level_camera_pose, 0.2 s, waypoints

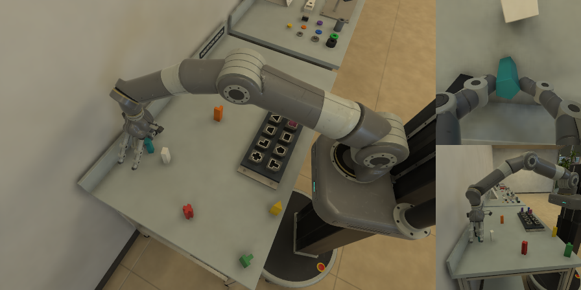R -264 847 533, 0 100 0, -44 0 -90, 27, tips 0 -26 176, 30 120 161, 0 24 178, -30 123 158. Base. Camera 927, 3 85 52, 100 -3 0
R434712383500600500456500410027t500500500i500500500m500500500r500500500 B500500500

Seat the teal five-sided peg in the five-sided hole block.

R434712383500600500456500410010t500515495i500493505m500478492r500492507
